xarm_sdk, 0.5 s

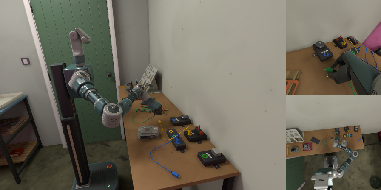R 560 -199 75, 30 19 -93, 58 -82 2, 2, tips 16 34 124, 16 59 125, 7 44 65, -10 41 58, -22 41 52. Base. Camera 292 -1148 581, 15 93 -35, 98 -18 -5
arm.set_servo_cartesian([559.7, -198.6, 74.9, 178.9, -21.0, 35.7])
arm.set_gripper_position(22)
arm.move_thumb(15.7, 34.0, 124.4)
arm.move_index(16.3, 58.7, 125.1)
arm.move_middle(6.8, 44.2, 64.9)
arm.move_ring(-10.2, 41.3, 57.7)
arm.move_little(-21.6, 41.4, 51.9)
base.move(0.0, 0.0, 0.0)

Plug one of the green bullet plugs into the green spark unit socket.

arm.set_servo_cartesian([567.1, -256.5, 84.9, 177.8, -4.4, 47.8])
arm.set_gripper_position(0)
arm.move_thumb(16.4, 41.4, 122.3)
arm.move_index(17.2, 51.2, 123.1)
arm.move_middle(6.7, 44.2, 65.1)
arm.move_ring(-10.0, 41.2, 57.9)
arm.move_little(-21.1, 41.1, 52.0)
